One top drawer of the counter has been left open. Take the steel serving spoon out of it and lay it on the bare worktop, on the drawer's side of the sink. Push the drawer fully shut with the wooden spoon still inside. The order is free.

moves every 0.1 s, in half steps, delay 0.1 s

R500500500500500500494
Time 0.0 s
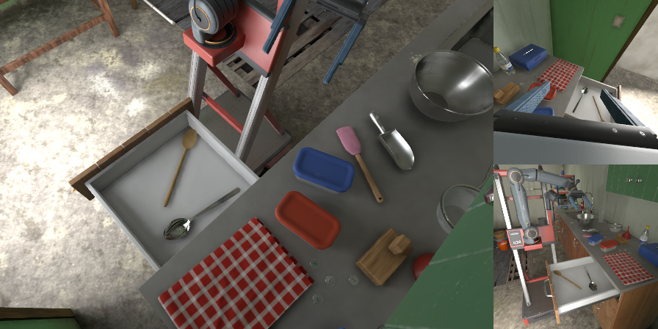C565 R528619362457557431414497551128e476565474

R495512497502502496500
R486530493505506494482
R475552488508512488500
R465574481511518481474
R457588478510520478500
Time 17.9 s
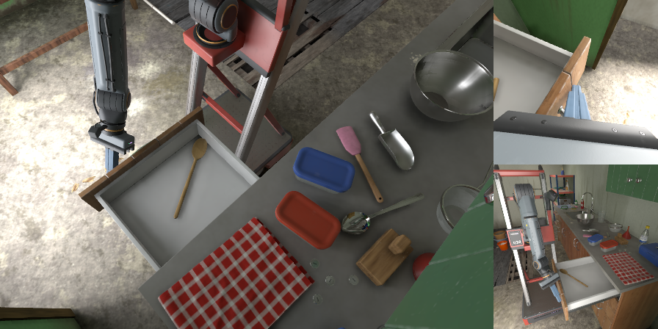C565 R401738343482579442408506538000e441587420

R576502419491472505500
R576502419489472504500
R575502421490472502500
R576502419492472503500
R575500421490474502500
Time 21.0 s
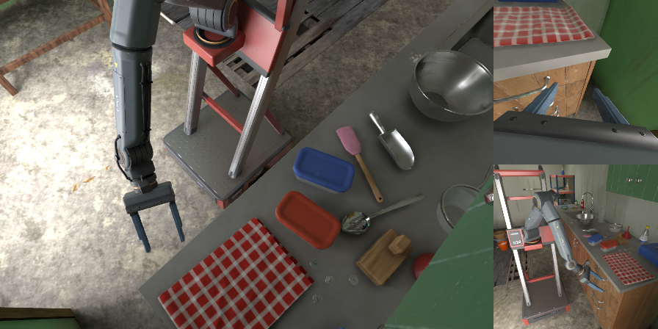C565 R449726295526562426405502469100e452595402

R485484513
R494494508
hold
hold
hold
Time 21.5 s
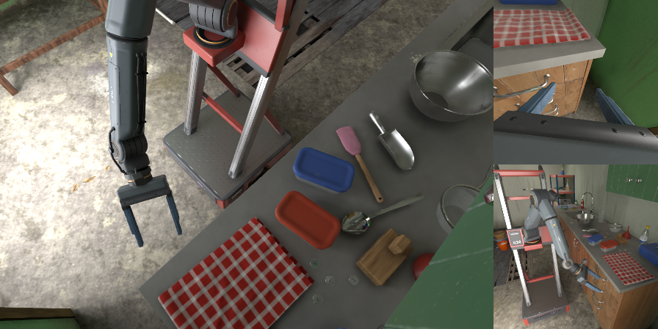C565 R447724297526562426405502469100e452594404

hold
hold
hold
hold
hold
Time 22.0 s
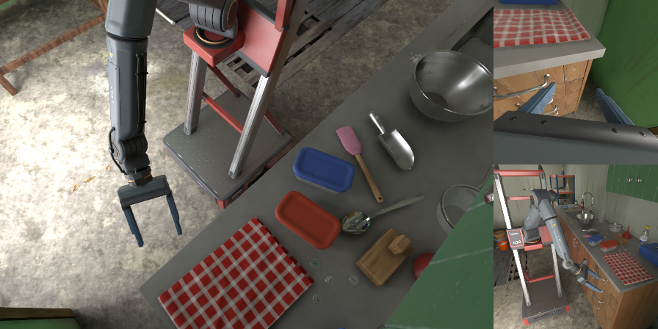C565 R447724297526562426405502469100e452594404

done
